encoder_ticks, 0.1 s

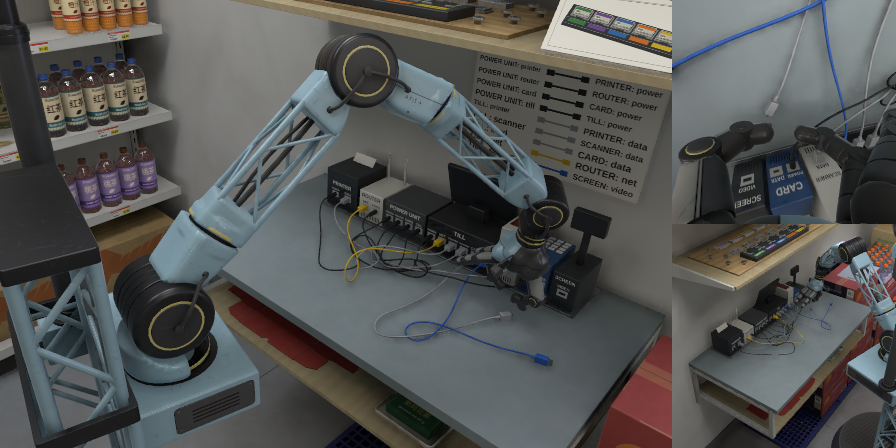R joints -1 41 -21 91 36 53 -133, 793 -105 66, 10 24 -97, -9 97 23, 24, tips 0 -25 158, 30 124 157, 0 23 160, -30 123 159. Torso joints 456. Base. Camera -126 -818 851, 47 73 -49, 85 -53 2
2042,2516,1814,3089,2458,2653,540,24,0,-25,158,30,124,157,0,23,160,-30,123,159,456,0,0,2048

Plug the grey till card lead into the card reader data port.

1962,2473,1755,3196,2448,2531,621,25,0,-25,158,30,124,157,0,22,160,-30,125,157,457,0,0,2048
